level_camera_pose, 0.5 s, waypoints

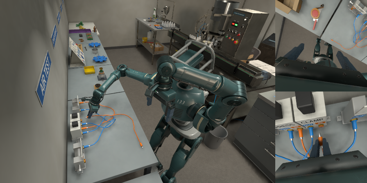R -331 871 879, -39 91 -16, -40 -1 92, 11. L 109 451 503, 0 100 0, -59 0 81, 110. Base. Camera 952, 3 58 82, 100 -5 0
R417718470461591484460499592011 L527613376500600500441500581110 B500500500

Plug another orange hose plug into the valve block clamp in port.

R415725470460591487467499594000
